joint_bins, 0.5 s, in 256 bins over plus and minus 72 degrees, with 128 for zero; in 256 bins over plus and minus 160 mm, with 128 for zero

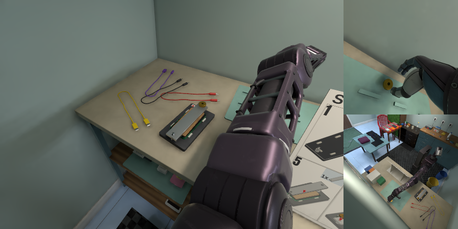R joints -32 104 -100 34 54 38 163, 42 -828 912, 0 -3 -100, -9 -100 3, 42, tips 12 12 104, 20 67 105, 5 67 105, -8 34 55, -18 33 49. Torso joints 577. Base. Head -53 44. Camera 99 -67 1304, 43 -57 -70, -80 -60 0

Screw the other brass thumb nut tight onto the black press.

128 129 126 128 130 129 128 133 128 128 128 128 128 128 128 128 128 128 128 128 128 128 128 115 128 128 128 128 128
